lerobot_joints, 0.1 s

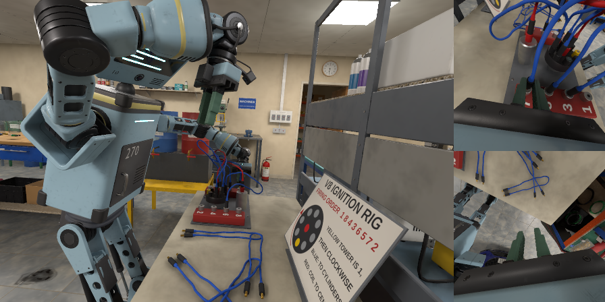R joints 150 45 -115 87 119 -116 -7, 425 -343 442, -18 -18 -97, 70 -71 0, 21. L joints 99 51 -120 61 -15 71 66, 515 323 98, -5 -82 -58, -100 6 -1, 13. Torso joints 493. Base. Camera 512 -855 455, -7 98 -16, 100 8 5
{"right_j1.pos": 149.6, "right_j2.pos": 44.9, "right_j3.pos": -115.4, "right_j4.pos": 86.9, "right_j5.pos": 118.8, "right_j6.pos": -115.6, "right_j7.pos": -7.4, "right_grip.pos": 19, "left_j1.pos": 99.4, "left_j2.pos": 51.2, "left_j3.pos": -119.6, "left_j4.pos": 61.0, "left_j5.pos": -15.4, "left_j6.pos": 70.9, "left_j7.pos": 66.0, "left_grip.pos": 12, "t1.pos": 492.9, "forward.pos": 0.0, "left.pos": 0.0, "turn_left.pos": 0.0}

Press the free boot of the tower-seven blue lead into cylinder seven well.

{"right_j1.pos": 149.2, "right_j2.pos": 44.9, "right_j3.pos": -115.5, "right_j4.pos": 86.7, "right_j5.pos": 118.7, "right_j6.pos": -115.4, "right_j7.pos": -7.5, "right_grip.pos": 19, "left_j1.pos": 98.8, "left_j2.pos": 50.5, "left_j3.pos": -121.3, "left_j4.pos": 60.5, "left_j5.pos": -14.1, "left_j6.pos": 69.8, "left_j7.pos": 64.7, "left_grip.pos": 0, "t1.pos": 494.3, "forward.pos": 0.0, "left.pos": 0.1, "turn_left.pos": 0.0}
